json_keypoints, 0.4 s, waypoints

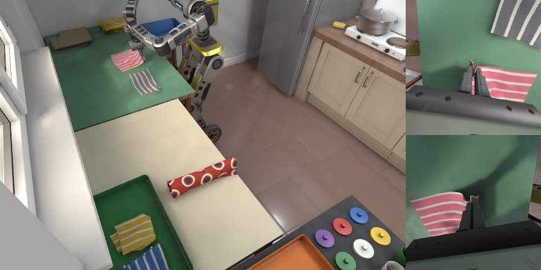R 358 -240 60, 4 1 -100, -100 -3 -4, 3. L 369 -38 57, -14 -1 -99, 99 3 -14, 7. Base. Camera 765 1511 919, -33 -61 -72, -88 48 0
{"right": {"points": [352.5, -240.4, 180.0, 368.9, -239.4, 60.6, 346.4, -240.1, 59.6]}, "left": {"points": [386.1, -37.6, 176.2, 382.8, -37.8, 55.5, 356.1, -38.7, 59.3]}, "base": [0.0, 0.0, 0.000]}

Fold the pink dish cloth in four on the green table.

{"right": {"points": [338.4, -240.6, 153.0, 351.7, -240.2, 33.1, 326.1, -241.0, 33.0]}, "left": {"points": [383.4, -38.2, 153.8, 367.5, -38.8, 34.1, 342.1, -39.6, 40.4]}, "base": [-0.1, 0.0, 0.000]}
